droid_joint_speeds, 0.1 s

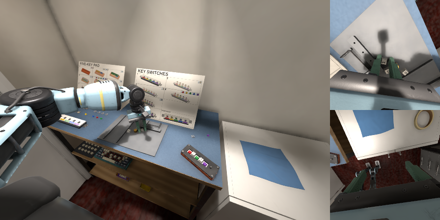R joints -3 114 41 115 -68 89 -141, 415 -378 201, 0 0 -100, 0 -100 0, 110. L joints 119 44 -102 84 101 -81 -102, 553 279 26, -11 -9 -99, -64 77 0, 22. Torso joints 409. Base. Camera 195 28 469, 76 25 -60, 32 -95 0

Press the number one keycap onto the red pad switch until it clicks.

[0.00, 0.00, 0.00, 0.00, 0.00, 0.00, 0.00, 0.00, 0.01, 0.02, 0.00, 0.01, 0.00, -0.01, 0.00, 0.80, 0.000, 0.000, 0.000, 0.00]
